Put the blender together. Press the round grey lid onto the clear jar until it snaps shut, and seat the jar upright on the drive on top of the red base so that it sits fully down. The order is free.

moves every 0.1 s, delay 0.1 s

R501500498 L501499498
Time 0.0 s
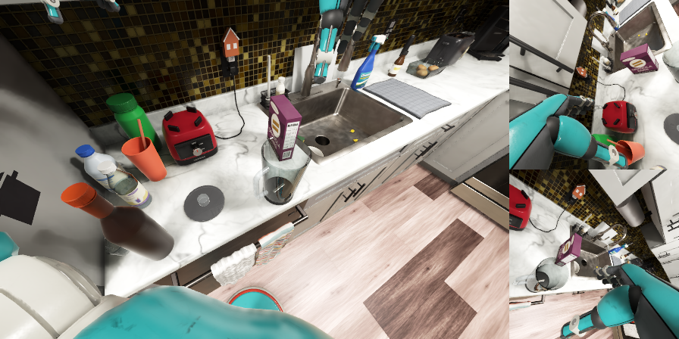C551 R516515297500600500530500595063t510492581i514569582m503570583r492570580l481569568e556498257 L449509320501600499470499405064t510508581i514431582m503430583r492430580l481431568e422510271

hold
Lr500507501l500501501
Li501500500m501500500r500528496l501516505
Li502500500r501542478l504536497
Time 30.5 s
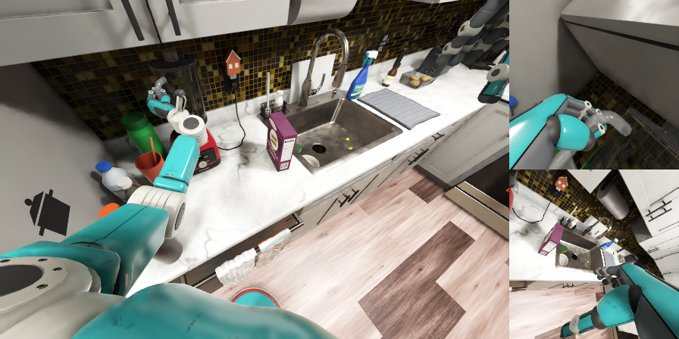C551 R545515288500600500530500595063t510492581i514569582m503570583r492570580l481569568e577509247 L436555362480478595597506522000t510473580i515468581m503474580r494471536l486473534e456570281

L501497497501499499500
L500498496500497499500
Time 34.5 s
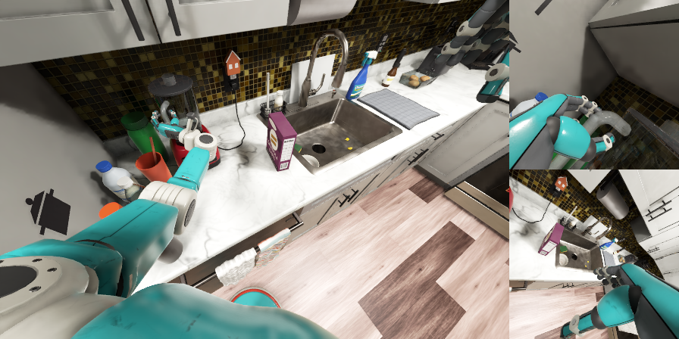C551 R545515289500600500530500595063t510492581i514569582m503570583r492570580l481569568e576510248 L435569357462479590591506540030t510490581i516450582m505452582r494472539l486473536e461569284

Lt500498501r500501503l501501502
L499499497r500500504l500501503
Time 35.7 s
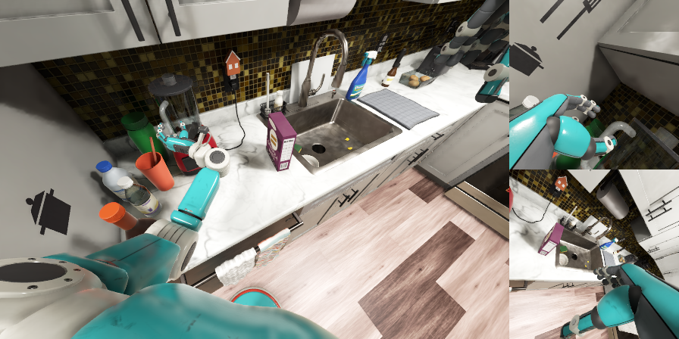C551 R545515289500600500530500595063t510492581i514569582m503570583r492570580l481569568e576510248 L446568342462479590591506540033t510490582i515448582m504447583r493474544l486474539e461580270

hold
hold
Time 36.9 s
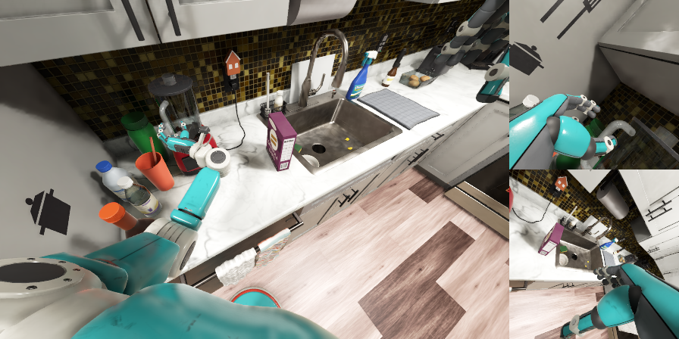C551 R545515289500600500530500595063t510492581i514569582m503570583r492570580l481569568e576510248 L446568342462479590591506540033t510490582i515448582m504447583r493474544l486474539e460580270

hold
hold
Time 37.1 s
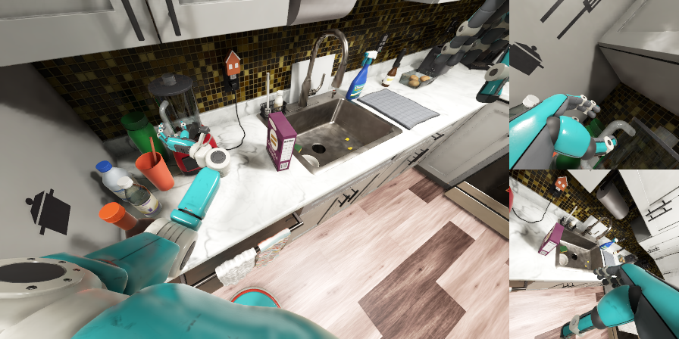C551 R545515289500600500530500595063t510492581i514569582m503570583r492570580l481569568e576510248 L446568342462479590591506540033t510490582i515448582m504447583r493474544l486474539e460580270

hold
hold
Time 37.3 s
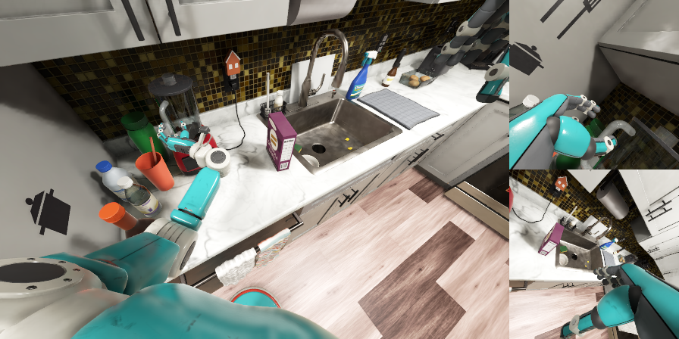C551 R545515289500600500530500595063t510492581i514569582m503570583r492570580l481569568e576510248 L446568342462479590591506540033t510490582i515448582m504447583r493474544l486474539e460580270

done
